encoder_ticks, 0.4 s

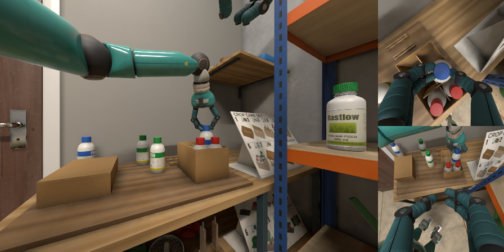R joints 125 44 -39 119 90 -100 154, 384 42 373, 47 42 -78, 66 -75 0, 15, tips 0 -16 145, 12 16 147, -12 16 147. L joints 113 54 -71 76 -104 81 -36, 695 173 195, 46 2 -89, 9 -100 2, 24, tips 0 24 145, 12 -18 146, -12 -17 146. Torso joints 414. Base. Head 23 0. Camera 183 35 197, 92 39 0, 39 -92 0
3466,2551,1600,3407,3068,912,3802,15,0,-16,145,12,16,147,-12,16,147,3333,2668,1245,2915,867,2966,1634,24,0,24,145,12,-18,146,-12,-17,146,414,0,0,2048,2307,2049

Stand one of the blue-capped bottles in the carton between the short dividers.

3466,2551,1600,3408,3068,912,3803,15,0,-16,145,12,15,147,-12,15,147,3287,2667,1232,2942,837,2923,1662,10,0,13,142,12,-10,144,-12,-10,144,415,0,0,2048,2307,2048
